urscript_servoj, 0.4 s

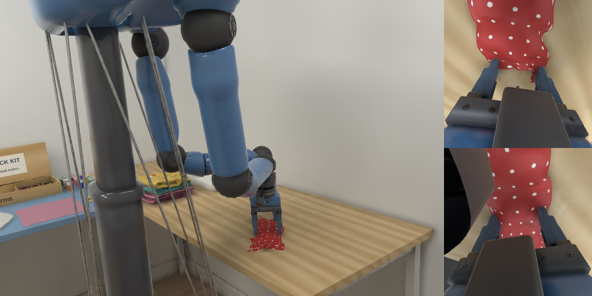R joints -44 7 81 0 -88 -13, 363 61 813, 0 0 -100, 85 -53 0, 67. L joints -8 -1 90 0 -89 -119, 420 169 813, 0 1 -100, -80 61 0, 64. Torso joints 777. Base. Camera -304 -1041 1368, 42 88 -20, 89 -44 -7
servoj([-0.7743, 0.1241, 1.4053, -0.0020, -1.5301, -0.2355]) # right
rq_move(72) # right
servoj([-0.1366, -0.0242, 1.5795, -0.0049, -1.5589, -2.0842]) # left
rq_move(83) # left
set_torso([0.777])
set_base([0.000, 0.000, 0.0000])

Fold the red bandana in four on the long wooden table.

servoj([-0.7714, 0.1253, 1.3842, -0.0013, -1.5080, -0.2389]) # right
rq_move(59) # right
servoj([-0.1203, -0.0119, 1.5462, -0.0086, -1.5416, -2.0997]) # left
rq_move(64) # left
set_torso([0.776])
set_base([0.000, 0.000, -0.0003])
